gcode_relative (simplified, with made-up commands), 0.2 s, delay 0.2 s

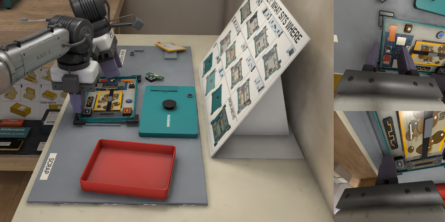R 523 56 35, 0 0 -100, 100 9 -1, 0. L 559 220 53, 29 5 -96, 16 -99 0, 39. Base. Camera 850 -690 518, -13 84 -53, 99 16 1

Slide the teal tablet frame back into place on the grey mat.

T1 G91 G1 X-2.8 Y1.6 Z-1.1 A0.2 B0.2 C-0.7 S0.0
